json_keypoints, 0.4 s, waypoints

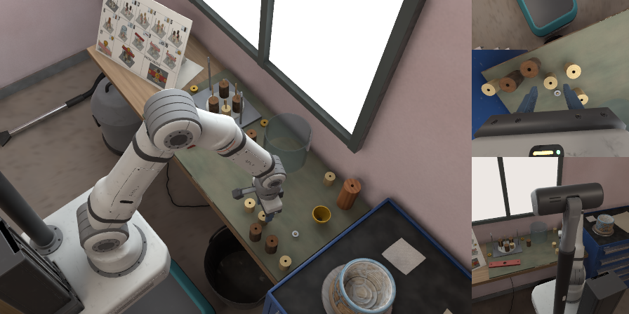R 462 -174 94, 0 0 -100, 35 94 0, 52. Base. Camera 8 -555 1285, 36 41 -84, 75 -66 0
{"arm": {"points": [462.2, -174.6, 214.1, 449.5, -207.8, 94.0, 474.7, -140.3, 94.2]}, "base": [0.0, 0.0, 0.000]}

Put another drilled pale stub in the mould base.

{"arm": {"points": [463.0, -172.6, 164.3, 449.6, -206.6, 44.5, 474.8, -139.1, 44.2]}}
